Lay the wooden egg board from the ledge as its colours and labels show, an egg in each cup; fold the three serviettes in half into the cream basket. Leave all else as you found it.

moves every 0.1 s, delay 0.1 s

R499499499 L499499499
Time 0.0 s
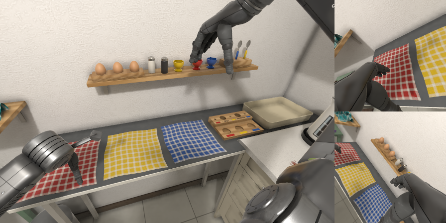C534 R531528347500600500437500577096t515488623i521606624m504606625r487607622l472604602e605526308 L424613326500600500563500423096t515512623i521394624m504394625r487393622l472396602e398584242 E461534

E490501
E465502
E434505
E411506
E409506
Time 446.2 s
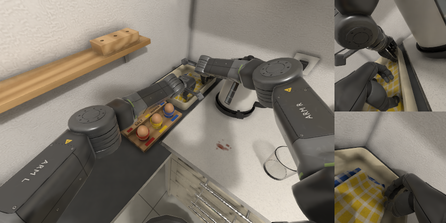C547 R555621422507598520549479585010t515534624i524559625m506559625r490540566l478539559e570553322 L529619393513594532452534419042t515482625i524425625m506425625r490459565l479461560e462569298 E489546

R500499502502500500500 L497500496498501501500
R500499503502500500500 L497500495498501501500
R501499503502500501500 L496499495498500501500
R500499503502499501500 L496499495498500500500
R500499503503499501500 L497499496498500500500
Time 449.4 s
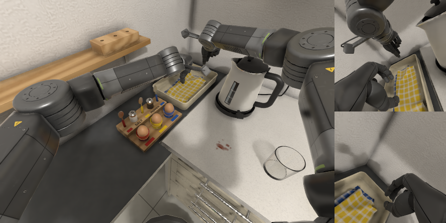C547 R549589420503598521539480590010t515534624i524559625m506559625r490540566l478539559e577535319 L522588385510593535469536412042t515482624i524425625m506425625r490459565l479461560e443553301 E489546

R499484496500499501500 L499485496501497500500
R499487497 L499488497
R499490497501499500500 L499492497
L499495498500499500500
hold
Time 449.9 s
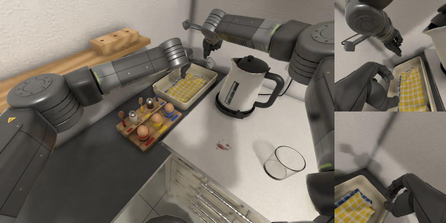C547 R549581419502598521537479591010t515534624i524559625m506559625r490540566l478539559e579532318 L521581384509593536472537411042t515482624i524425625m506425625r490459565l479461560e443550301 E489546

hold
hold
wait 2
B498502501
B493506502
R499497498500500500500 B487511503
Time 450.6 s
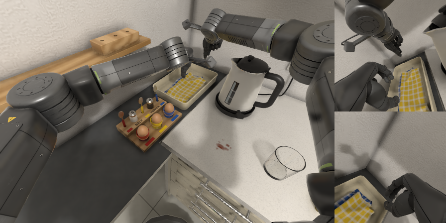C547 R548582419502598521537479591010t515534624i524559625m506559625r490540566l478539559e579532317 L521581384508593536473537411042t515482624i524425625m506425625r490459565l479461560e443550300 E489546

B482515504
R497495495 B478519506
B473523508
B469526508
B465530509
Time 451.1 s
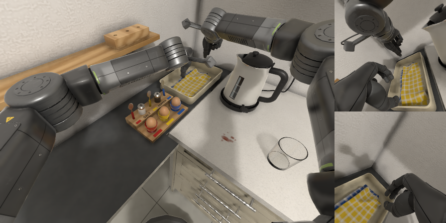C547 R548581419502598521537479591010t515534624i524559625m506559625r490540566l478539559e578532316 L521581384508593536473537411042t515482624i524425625m506425625r490459565l479461560e441550299 E489546

B461534510
B457537512
B453539513
B450541513
B448543513
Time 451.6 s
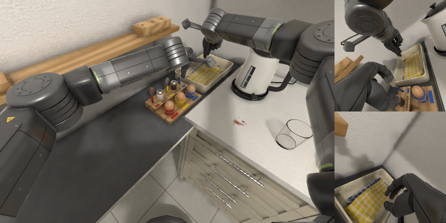C547 R548581419502598521537480591010t515534624i524559625m506559625r490540566l478539559e577532314 L521581384508593536473537411042t515482624i524425625m506425625r490459565l479461560e441550297 E489546

B447545514
B445546515
B444547515
B443548515
B443548515
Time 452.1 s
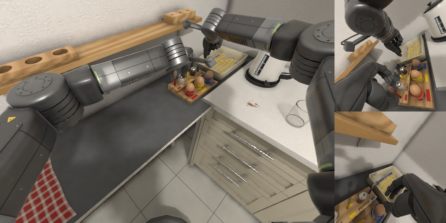C547 R549581419502598521537480591010t515534624i524559625m506559625r490540566l478539559e577532314 L521581384508593536473537411042t515482624i524425625m506425625r490459565l479461560e441550297 E489546

B444547515
B445546515
B446545514
B447544514
B451542513
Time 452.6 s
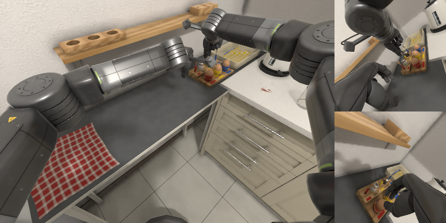C547 R549581419502598521537480591010t515534624i524559625m506559625r490540566l478539559e578532315 L522581384508593536473537411042t515482624i524425625m506425625r490459565l479461560e442550298 E489546

B453540513
B456537512
B458535511
B462532510
B467528508
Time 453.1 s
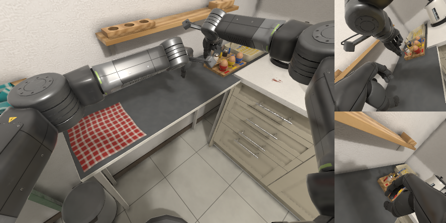C547 R549581419502598521537480591010t515534624i524559625m506559625r490540566l478539559e578532316 L522581384508593536473537411042t515482624i524425625m506425625r490459565l479461560e443550299 E489546

B471524508
B476520506
B481517505
B486513504
B491508503
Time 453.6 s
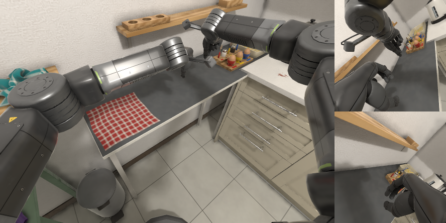C547 R549581420502598521537479591010t515534624i524559625m506559625r490540566l478539559e579532318 L522581385508593536473537411042t515482624i524425625m506425625r490459565l479461560e444550301 E489546

hold
hold
hold
hold
hold
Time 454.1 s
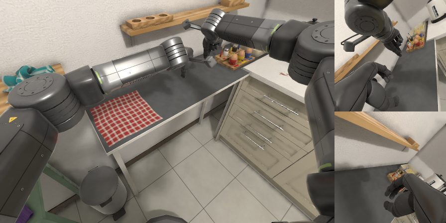C547 R549582419502598521537480591010t515534624i524559625m506559625r490540566l478539559e579532318 L522582384508593536473537411042t515482624i524425625m506425625r490459565l479461560e444550301 E489546

hold
hold
hold
hold
hold
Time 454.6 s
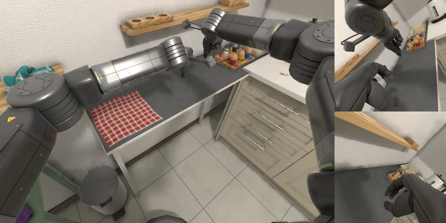C547 R549581419502598521537479591010t515534624i524559625m506559625r490540566l478539559e580532318 L521581384508593536473537411042t515482624i524425625m506425625r490459565l479461560e444550302 E489546

hold
R495499494t500499500i500502500m500501500 L494499494500501500500t500498500i500501500m500501500
R490500489499501499500t500493500i500507500m500507500 L488501490499501500500t500497500
R485502484499502499500t500488500i500512500m500512500 L481503485498502500500t500490498i499504499m500504499r500500499l500499498
R480503480498503499500t500488500i500512500m500512500 L475504481497504500500t500497500i500501500m500501500r500500501l501500500
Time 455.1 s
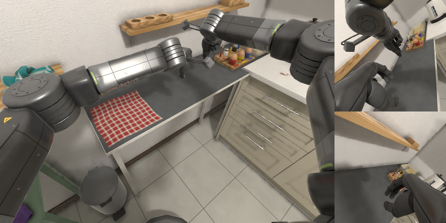C547 R546582417503598520537480591018t515530624i524563625m506564625r490540566l478539559e579531318 L519582382509593535472536411039t515479624i524425625m506426625r490459565l479461560e438551301 E489546

R475506474497504499500 L469506476496505500500t500502500
R471507470497504499500 L465507473495506500500l500500501e458502491
R469509468497504499500 L462509471495506500500e456501488
R470509468497505500500e486495503 L462509471495506501500
R470510468496505500500e484496503 L463510471495507501500i500501500
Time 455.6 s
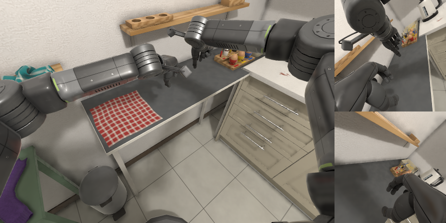C547 R534586403506599516543483589038t515521624i524573625m506573625r490540566l478539559e576529318 L503586370511595528464530412038t515479624i524426625m506427625r490459566l478461560e416552296 E489546

R470510469496505500500e483497503 L463510471495507502500
R470511469497505501500 L462512471495507502500
R470510469497506501500 L463511471495507502500
R471511469497506502500 L463512471495507502500
R471511468497506502500 L463511471495508503500
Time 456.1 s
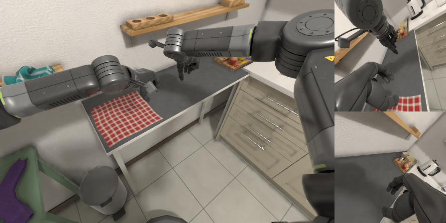C547 R519592388506599510552488585038t515521624i524573625m506573625r490540566l478539559e568529320 L484592355511598519453522415037t515479624i524427625m506427625r490459566l478461560e397554284 E489546

R471512467496506503500e479502503 L462512470495508503500
R470512466496506503500 L462512470495508504500
R471512468496507503500 L461513470495508504500e472497469
R472514468496507503500 L463513471495509504500
R474516471496508503500 L466515473495509504500
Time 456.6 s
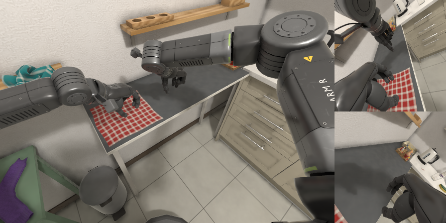C547 R504598372501600504561496579038t515521624i524573625m506573625r490540566l478539559e558531322 L465599340507599510440512421037t515479624i524427625m506427625r490459566l478461560e382553269 E489546

R477519473497508502500 L469518475495509504500
R481518479498507501500 L475518480496508503500
R486519484499506501500 L480519484497507503500
R490519489500505501500 L486520489497506503500
R494520492500504500500 L491520492497505503500
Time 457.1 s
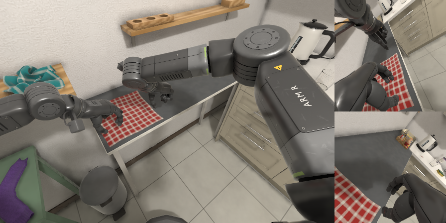C547 R494608361499600500571501571038t515521624i524573625m506573625r490540566l478539559e549538323 L451608330502600503429504430037t515479624i524427625m506427625r490459566l478461560e376556259 E489546

R496517494500503499500e487510500 L494517494498504502500
R498513496500503499500e491505499 L496513495499503501500
R499506497
hold
hold
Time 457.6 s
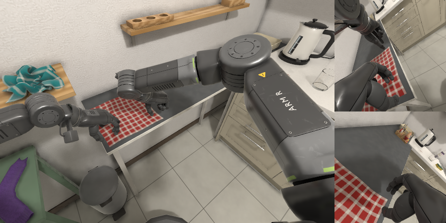C547 R491615359500600500574500567038t515521624i524573625m506573625r490540566l478539559e545540322 L448615327500600500425500434037t515479624i524427625m506427625r490459566l478461560e375558257 E489546

L502499500
hold
hold
hold
R503500500 L503499500
R503500501
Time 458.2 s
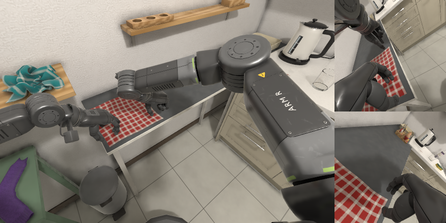C547 R492615359500600500574500567038t515521624i524573625m506573625r490540566l478539559e545540323 L448615328500600500425500434037t515479624i524427625m506427625r490459566l478461560e375558258 E489546

hold
hold
hold
R501502499 L501502499
R501505499 L501505499
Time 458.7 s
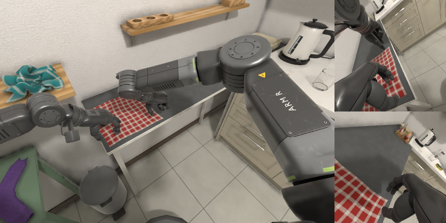C547 R492615359500600500574500567038t515521624i524573625m506573625r490540566l478539559e545541323 L448616328500600500425500434037t515479624i524427625m506427625r490459566l478461560e375558258 E489546

R501509498 L501509499500501500500
R501511498 L501511499e501502501
R501511498499500501500 L501511499
R501509499 L501509499500500501500
R501507499 L502506499
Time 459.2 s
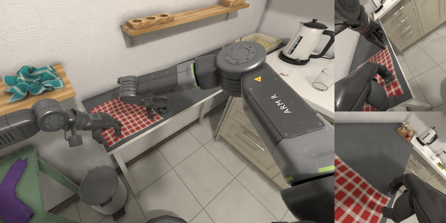C547 R492621359499600499574501567038t515521624i524573625m506573625r490540566l478539559e545544323 L448621328500600500425500434037t515479624i524427625m506427625r490459566l478461560e376560258 E489546

R501504499 L501504500
R500502499
L501500499
R501499499
hold
hold
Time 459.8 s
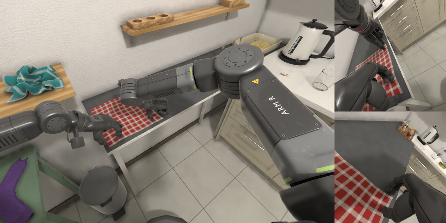C547 R492623359499600499574501567038t515521624i524573625m506573625r490540566l478539559e544545323 L449623328500600500425500434037t515479624i524427625m506427625r490459566l478461560e376561259 E489546

hold
L501499499
R501500499 L501500499
R501502499 L501502499
R501503499 L501503499
R501503499 L501502499
R501502499 L501502499
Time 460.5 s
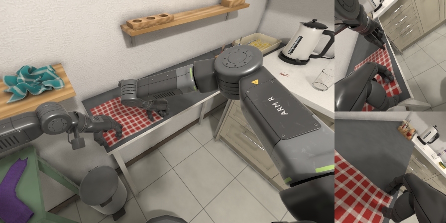C547 R492624359499600499574501567038t515521624i524573625m506573625r490540566l478539559e544546323 L448624328500600500425500434037t515479624i524427625m506427625r490459566l478461560e376561259 E489546

R501502499 L501502500
R501502499 L501503500
L501503499i500499500
R501503500
Rt501499500 Lm500500501
R501502499 Li500498501
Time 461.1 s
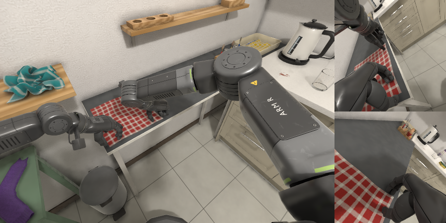C547 R492624359499600499574501567038t515520624i524573625m506573625r490540566l478539559e544547323 L449624328500600500425500434037t515479624i524428625m506427625r490459566l478461560e376562259 E489546

Rt501500500 Lt500501501
Lm500499501
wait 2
Ri500500501 Li500497500
hold
Rt501505500i500495500m500495500 L501503500t500494500i500504500m500505500
R500502498i500494500 L502503501
R498502497i500494500m500495500 L503503501i500505500m500505500
R498503496t500505500i500493499m500495500 L503503501t500492499i500505500m500506500
